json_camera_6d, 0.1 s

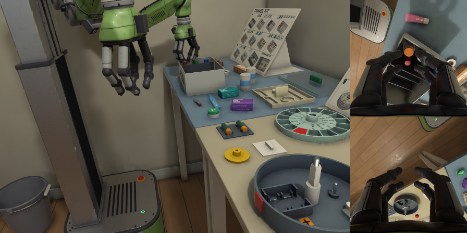R -87 -65 529, 11 90 42, 40 -42 81, 24, tips 18 -20 147, 18 20 147, -18 20 147, -18 -19 146. L 55 -262 1153, 11 90 42, 82 -32 48, 27, tips 19 22 146, 18 -21 146, -18 -22 146, -18 21 147. Base. Camera 1147, -11 -90 -41
{"right": {"position": [-0.087, -0.065, 0.529], "rotation": [-0.908, -0.078, 0.411, 0.403, -0.423, 0.812], "gripper": 0.024, "thumb": [0.018, -0.020, 0.147], "index": [0.018, 0.020, 0.147], "middle": [-0.018, 0.020, 0.147], "ring": [-0.018, -0.019, 0.146]}, "left": {"position": [0.055, -0.262, 1.153], "rotation": [-0.568, -0.285, 0.772, 0.815, -0.323, 0.481], "gripper": 0.027, "thumb": [0.019, 0.022, 0.146], "index": [0.018, -0.021, 0.146], "middle": [-0.018, -0.022, 0.146], "ring": [-0.018, 0.021, 0.147]}, "base": [0.000, 0.000, 0.000]}

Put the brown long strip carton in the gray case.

{"right": {"position": [-0.087, -0.065, 0.529], "rotation": [-0.908, -0.078, 0.411, 0.403, -0.423, 0.812], "gripper": 0.025, "thumb": [0.018, -0.021, 0.146], "index": [0.018, 0.020, 0.147], "middle": [-0.018, 0.020, 0.147], "ring": [-0.018, -0.020, 0.146]}, "left": {"position": [0.055, -0.268, 1.151], "rotation": [-0.568, -0.285, 0.772, 0.815, -0.322, 0.481], "gripper": 0.027, "thumb": [0.019, 0.022, 0.147], "index": [0.018, -0.022, 0.147], "middle": [-0.018, -0.022, 0.146], "ring": [-0.018, 0.021, 0.147]}, "base": [0.000, 0.000, 0.000]}
